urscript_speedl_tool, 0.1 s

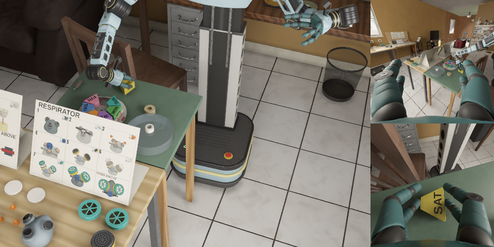R -271 1401 1656, 45 68 58, 79 0 -61, 40, tips 19 -28 131, 19 28 131, -19 32 132, -19 -32 132. L 405 1010 1475, -94 7 -33, -33 2 94, 112, tips 19 66 131, 19 -66 131, -19 -66 131, -19 66 131. Base. Camera 1451, 0 71 70, 100 0 0

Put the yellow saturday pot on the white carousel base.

speedl(in_tool([0.000, 0.000, 0.000, 0.04, -0.01, -0.02]), a=5) # right
rq_move(200) # right
set_thumb([0.000, 0.032, -0.011]) # right
set_index([0.000, -0.052, -0.016]) # right
set_middle([0.000, -0.054, -0.020]) # right
set_ring([0.000, 0.054, -0.020]) # right
speedl(in_tool([0.000, 0.000, 0.000, 0.00, 0.00, 0.00]), a=5) # left
rq_move(0) # left
set_thumb([0.000, 0.000, 0.000]) # left
set_index([0.000, 0.000, 0.000]) # left
set_middle([0.000, 0.000, 0.000]) # left
set_ring([0.000, 0.000, 0.000]) # left
set_base([0.000, 0.000, 0.00])
